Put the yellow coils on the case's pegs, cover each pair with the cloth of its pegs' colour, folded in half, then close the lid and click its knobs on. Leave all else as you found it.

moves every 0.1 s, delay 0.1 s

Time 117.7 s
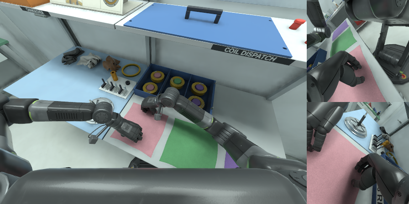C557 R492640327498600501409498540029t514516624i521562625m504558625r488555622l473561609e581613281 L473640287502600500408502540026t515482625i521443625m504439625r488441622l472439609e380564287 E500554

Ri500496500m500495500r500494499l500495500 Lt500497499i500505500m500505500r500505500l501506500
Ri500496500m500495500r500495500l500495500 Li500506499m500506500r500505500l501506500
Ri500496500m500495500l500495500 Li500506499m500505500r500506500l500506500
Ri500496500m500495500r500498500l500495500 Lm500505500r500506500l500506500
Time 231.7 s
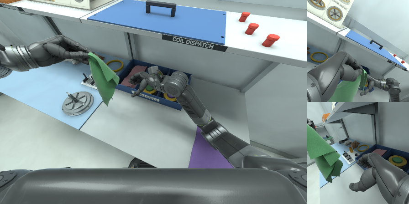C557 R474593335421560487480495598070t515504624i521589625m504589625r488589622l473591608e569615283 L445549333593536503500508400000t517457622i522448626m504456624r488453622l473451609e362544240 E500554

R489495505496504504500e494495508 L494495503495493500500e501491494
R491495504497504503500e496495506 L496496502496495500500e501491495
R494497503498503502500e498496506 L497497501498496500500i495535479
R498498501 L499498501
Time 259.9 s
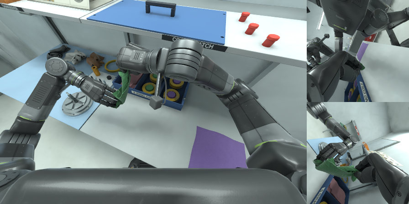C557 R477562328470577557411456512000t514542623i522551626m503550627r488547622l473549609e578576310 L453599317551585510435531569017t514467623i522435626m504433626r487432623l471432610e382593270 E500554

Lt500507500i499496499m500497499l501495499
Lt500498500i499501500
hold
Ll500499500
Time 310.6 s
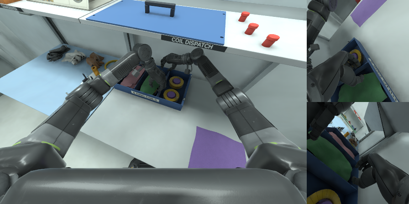C557 R523615400472590532412462529030t515524624i521570625m504569625r488570622l473572610e580583306 L504615355492599513408487538031t515476624i521431625m504431625r488430622l473428609e432582311 E500554

L500497499499500498500
hold
hold
R499498498
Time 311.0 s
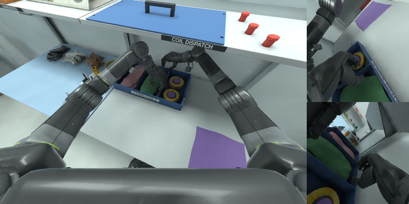C557 R524614400473591532411463529030t515524624i521570625m504569625r488570622l473572610e580582306 L504614355495599511408491538031t515476624i521431625m504431625r488430622l473428609e432582311 E500554

hold
R502498496t500494500i500506500m500506500r500506500l500506499 L497498498t500506500i500494500m500494500r500493500l500493500
R506498491t500488500i500512500m500512500r500512500l500511499 L495498497500499499500t500512500i500488500m500488500r500488500l500488500
R511497485500499499500t500484500i500516500m500516500r500515500l500516500 L492497496500497499500t500516500i500484500m500484500r500485500l500483500
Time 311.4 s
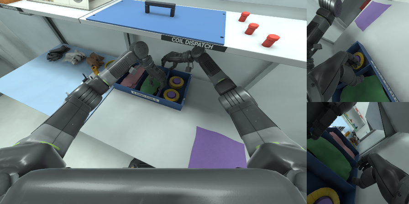C557 R524614399473591532411463529036t515522624i521573625m504572625r488573622l473575609e581582306 L504614355495599511408491538036t515479624i521427625m504427625r487427622l472425609e432582311 E500554

R515496479499498499500t500482500i500517500m500517500r500517500l500516499 L490496496500496499500t500518500i500482500m500482500r500483500l500484498
R520495474t500482500i500517500m500518500r500518500l500514497 L487495494499495498500t500518500i500482500m500482500r500482500l500486496
R524495469499498500500t500484500i500515500m500516500r500515499l500512495 L485495491499495498500t500516500i500487500m500485500r500485499l500490495
R526495466499497500500r500510499e536503477 L486496489499494497500i500491500r500490499l500492496e479504493
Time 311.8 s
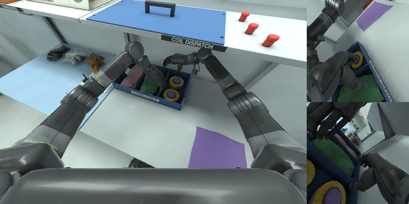C557 R532612389473591531410465527085t515497624i521597626m504597626r488597622l472597606e593586298 L499612353497599510406494532085t515503624i521403626m504403625r487403622l472403606e425584309 E500554

R527495465499496499500 L491496489499493497500e482504493
R527495465499497499500r500502500 L494497490499492497500r500498500
R527495465498497499500 L497497491499492497500m500499500
R525495464498497499500 L498498491499493497500
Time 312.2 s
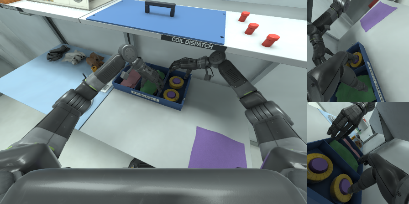C557 R543611375473592528409466524094t515493624i521601625m504601626r487602621l472601604e606585288 L497611349500600509403498522094t515508624i521398626m504399625r487398621l473401605e419586306 E500554

R523495463499497499500 L500499490498493497500l499498499
R520496461499496499500 L501499490499493497500
R517497459498494498500 L503498489499492497500
R512498458497493498500 L504499489499492497500
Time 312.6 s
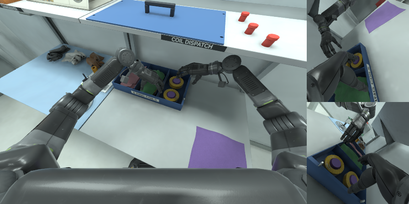C557 R551609360473593526407468519094t515493624i521601625m504602626r487602621l472601604e616584276 L497611346503600508401502513094t515508624i521399626m504399625r487398621l472401605e416589303 E500554

R509499457497493498500 L505499489499492497500
R506500457497493498500e519489475 L507500489499493497500
R505500456497493498500 L508499489499493497500
R505499456497493498500 L510499488499493497500
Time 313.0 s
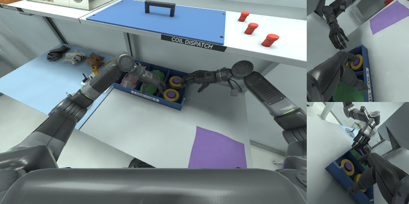C557 R554610343474594520405471511094t515493624i521601626m504602626r487602621l472601604e624580266 L500611342506600506400506502094t515508624i521399626m504399625r487398621l472401605e414592301 E500554

R505499456497492498500 L511499488499493497500
R505499457498492498500 L513499488499493497500
R505500457497493498500 L514499489499493497500
R503500456497493498500 L515499489499493497500
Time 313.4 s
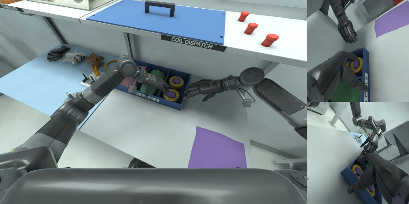C557 R556610326474596514404474503094t515493624i521601626m504602626r487602621l472601604e630574256 L506611338510599506401510492094t515508624i521399626m504399625r487398621l472401605e415595300 E500554

R500500455497492497500 L515499490499494498500
R494500456497491497500 L516499490499494498500
R488500459497490497500 L516499491499494497500
R481500461496490497500 L516500491499494497500
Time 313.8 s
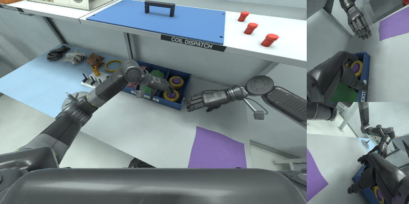C557 R554610309477597508403477492094t515493624i521601626m504602626r487602621l472601604e633567248 L512611334512599505402513484094t515508624i521399626m504399625r487398621l472401605e418597299 E500554

R476501463496490497500 L516500492499495498500
R472501465496490497500e497508508 L516499492500495498500
R470500467496489497500 L516499492500494498500
R473500470497490497500 L514499492500495498500
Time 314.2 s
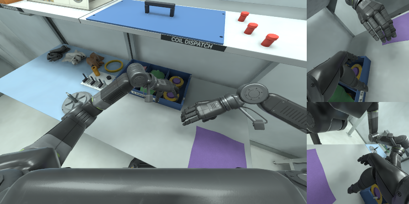C557 R545611295480598500404481480094t515493624i521601626m504602626r487602621l472601604e632569251 L519611331515599505404515476094t515508624i521399626m504399625r487398621l472401605e423600299 E500554

R477500475497492498500 L512499493499496498500
R482500480498494498500 L509499495499497498500
R486500486498496499500 L507499496500497499500
R491499491499497499500 L504499498
